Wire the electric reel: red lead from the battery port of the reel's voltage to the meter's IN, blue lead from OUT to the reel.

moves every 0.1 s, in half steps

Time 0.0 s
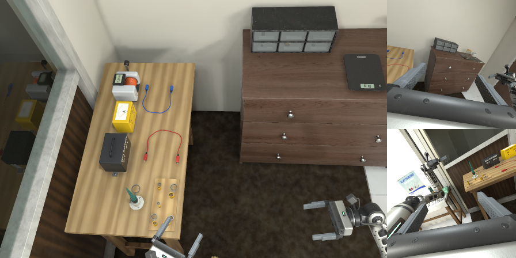C561 R575820330400507494496527596110e658867291 L471794323550507586586490450110e443862268

hold
R500496500 L500496500
R500484500e500486500 L500486500e500486500
R500470500e500470500 L500472500e502472500
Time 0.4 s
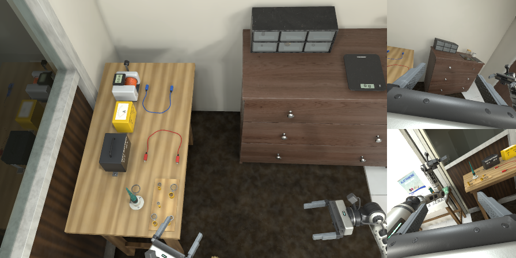C561 R575818330400507494496528596110e658866291 L471792323550507586586490450110e443861268

R500458500e500458500 L500458500e500458500
R500452500e500454502 L500450500e496450499
R500452500e501454504 L500450500e496450499
R500458500e500458502 L500458500e498458500
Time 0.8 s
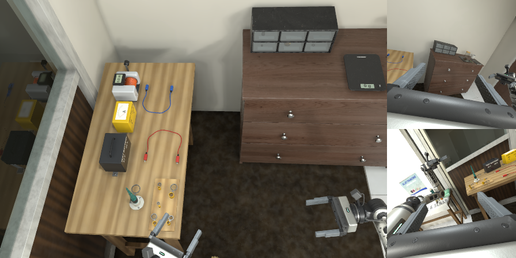C561 R575807330400507493496527596110e658856291 L471781323550507586586490450110e442850268

R500462500e500462500 L500462500e500462500
R500462500e500462500 L500462500e500462500
R500462500e500462500 L500462500e500462500
R500462500e500462500 L500462500e500464500
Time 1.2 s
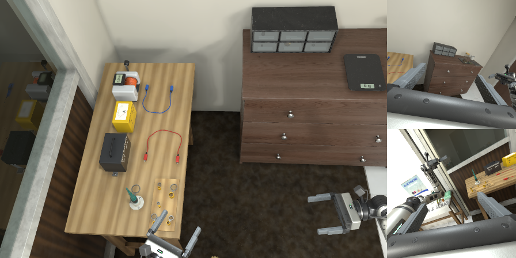C561 R575800330400507494496527596110e658847292 L471774323550507586586490450110e442842268

R500462500e500462500 L500462500e500464500
R500464500e500464498 L500464500e502464500
R500464500e500464498 L500464500e502464502
R500470500e499466496 L500470500e504470501
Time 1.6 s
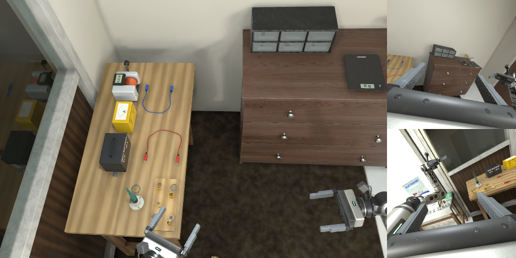C561 R575791330400507494496527596110e658839291 L471764323550507586586490450110e442833268

R500482500e501476494 L500480500e506482501
hold
L500500500
hold
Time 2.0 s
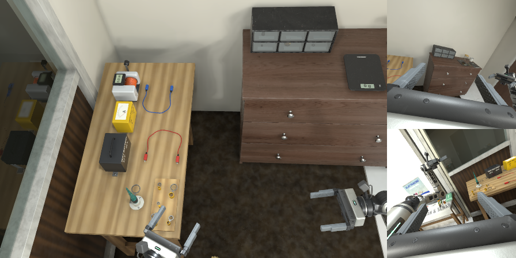C561 R575789330400507494496528596110e658836290 L471763323550507586586490450110e443831268

hold
hold
R500498500 B501500499
B507500497
B517500492
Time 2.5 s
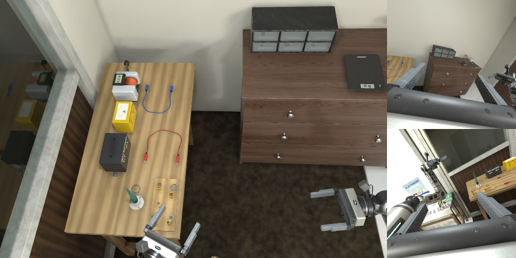C561 R575789331400507494496527596110e658836291 L471763324551506586586490450110e443831270

B527500487
B536499483
B545499479
R502500502 L503500504 B552499476
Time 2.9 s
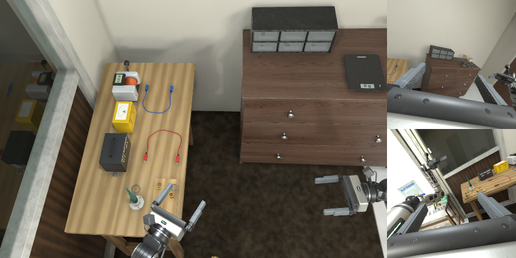C561 R580789343400507498500527596110e662836302 L476763340554507584584490447110e446831291

B557499473
B561498471
B565498469
B567498468
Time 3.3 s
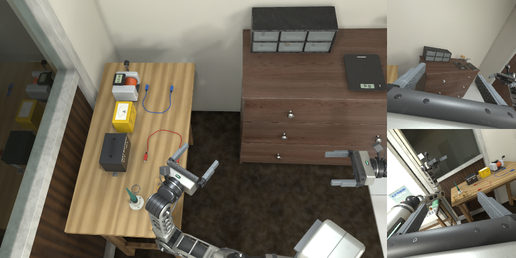C561 R594789370401507508510527596110e670836319 L489763378562507578578490439110e454831328

B567498468
B565498469
B562498470
R500500500 B558498472
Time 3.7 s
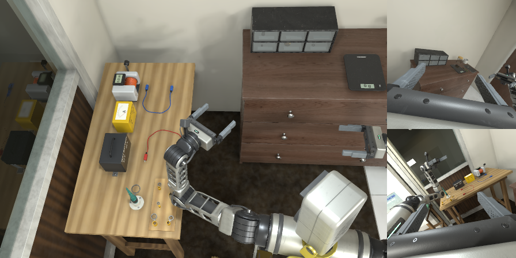C561 R607789393402507516518528595110e680836337 L504763410569507572573490432110e466831367

B553499475
B547499478
B539499481
L497500496 B530500486
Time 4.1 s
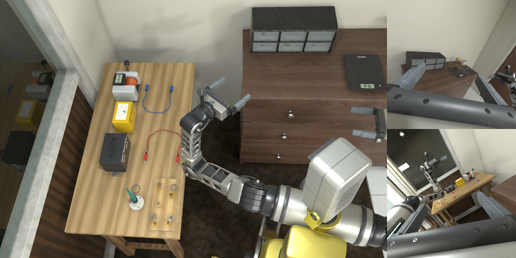C561 R622789413403507524525528593110e689836350 L521763438574507567567490426110e477831394

B520500490
B510500495
B503500500
B502500507
